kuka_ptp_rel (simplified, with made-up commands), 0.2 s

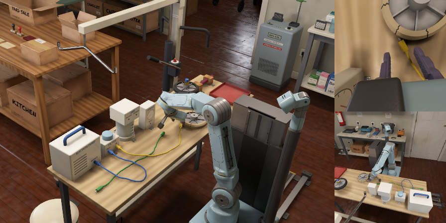R joints 79 10 -21 106 -49 66 66, -92 -433 49, -51 -11 -85, -22 98 1, 47. Torso joints 194. Base. Camera 1273 532 1174, -67 -50 -54, -62 78 6

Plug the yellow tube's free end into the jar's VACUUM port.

PTP_REL {A1 0.00, A2 0.66, A3 -0.44, A4 1.64, A5 -0.19, A6 -2.50, A7 2.63}
